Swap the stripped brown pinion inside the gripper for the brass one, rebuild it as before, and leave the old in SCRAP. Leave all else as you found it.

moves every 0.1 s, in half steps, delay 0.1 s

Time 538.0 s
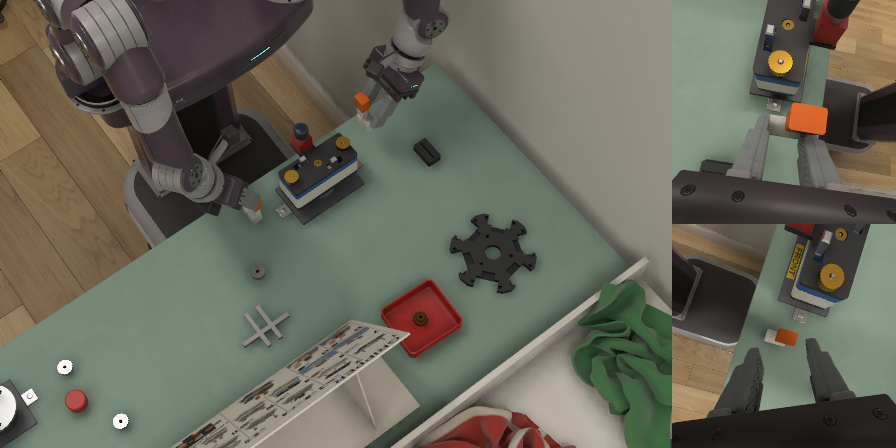C564 R434933472536590527582484445046e400817475 L489926510458585468440500580032e491811542

R486544499531548504500 L438456429
R496536504521534502500 L442482436498502504500
R504524507513520502500 L453502451
R504512507 L472518472
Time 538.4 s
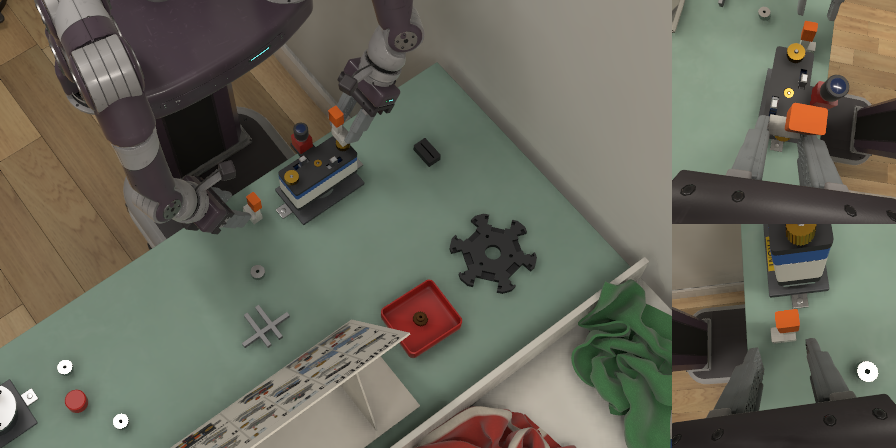C564 R432941472543584532561499421046e400825467 L478919496457584469441500581032e482809537

R503504503500502500500 L486522488
L494514497
R499498501
hold
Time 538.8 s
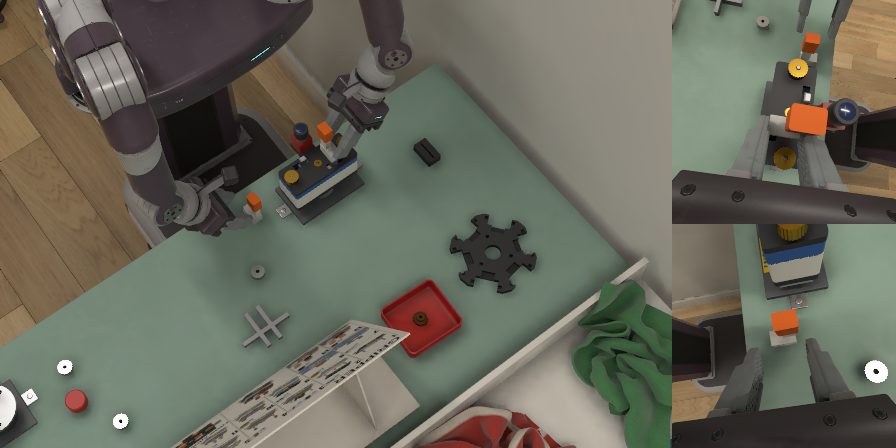C564 R433943472544584532559500420046e401826467 L475923493456584468441500581032e483811534

hold
hold
L499504501
L499508501500500497500
L499508501
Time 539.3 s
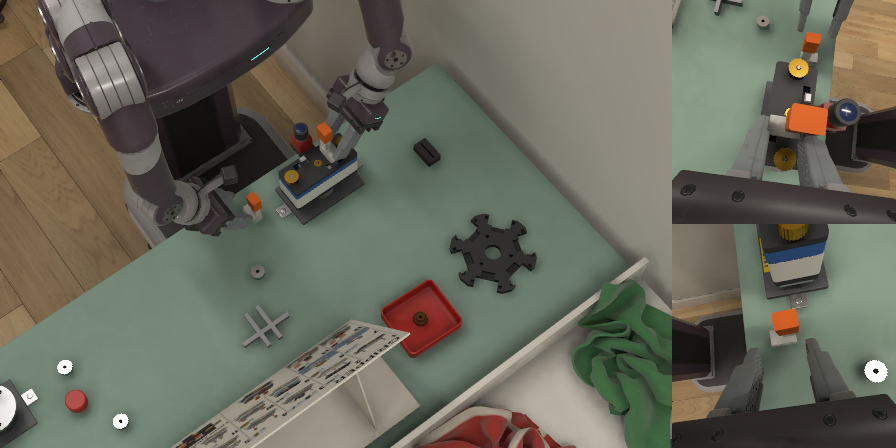C564 R433942472544584532560500420046e400826467 L475924493456584468441500581032e483811534

L499506501
L499508501
L500508500
L503504503
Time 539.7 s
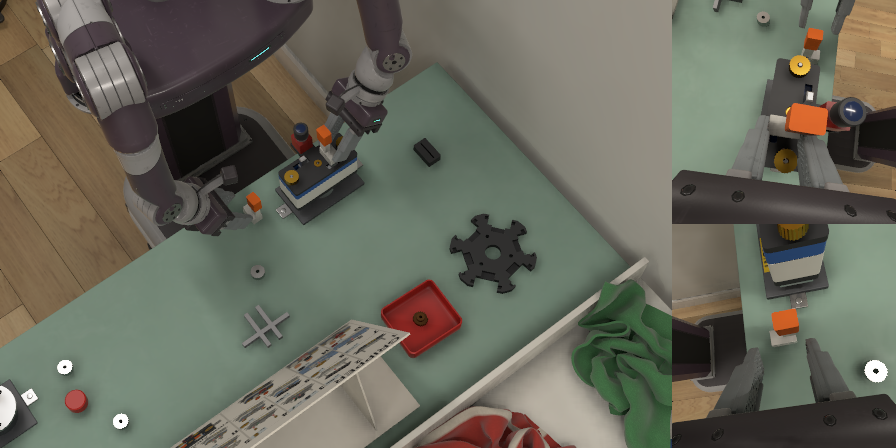C564 R433942473544584532560500420046e400826467 L475926493457584468441501581032e483813533

L504502504
L501504504
L499506501
L499508501
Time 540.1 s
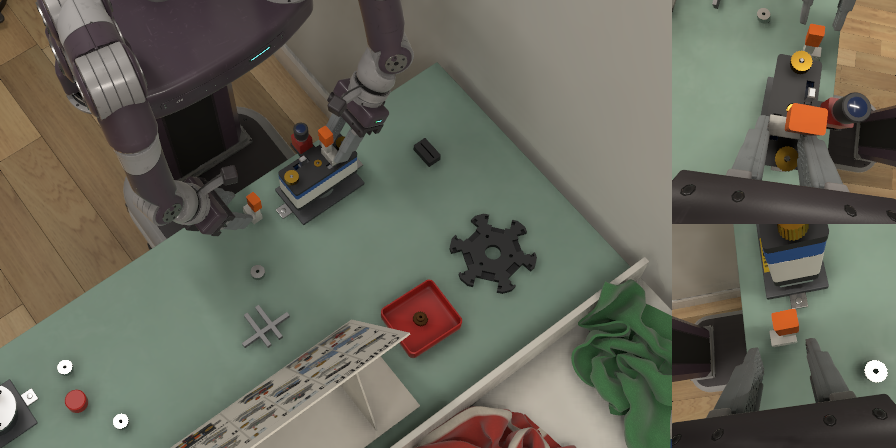C564 R433942473544584532560500420046e400826467 L475927493457584468441501581032e484814533

L499510501
L499508501
L499508501
L499510501
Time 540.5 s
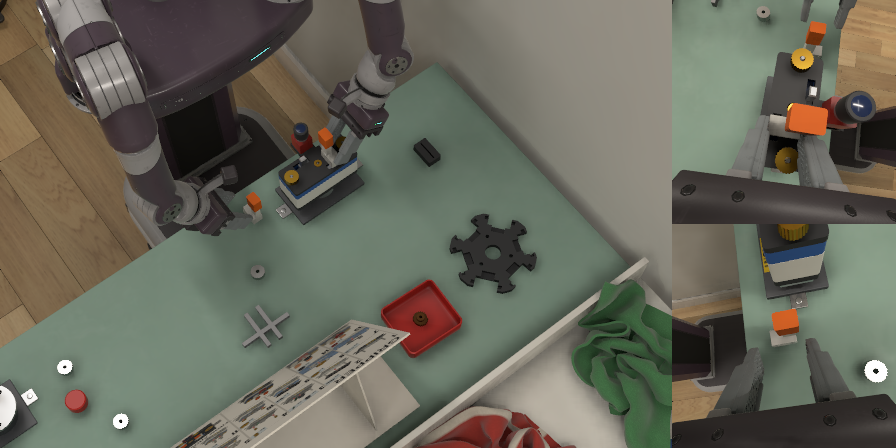C564 R433942473544584532560500420046e401826467 L475928493457584467441501581032e485815532

L499512501
L499514501
L499516501
L500500500500500500500
